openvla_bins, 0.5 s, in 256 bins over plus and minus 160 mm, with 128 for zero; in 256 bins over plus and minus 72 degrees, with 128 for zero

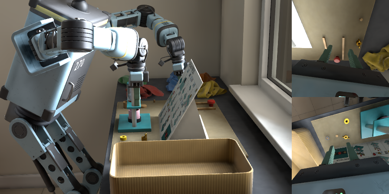R -33 16 1621, 2 96 28, -2 -28 96, 39. L 182 -54 2097, 20 95 25, 22 -29 93, 51. Base. Camera 654, -3 -96 -28

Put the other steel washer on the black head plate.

134 216 100 128 128 128 90 128 128 128 128 128 128 119 128 128 128
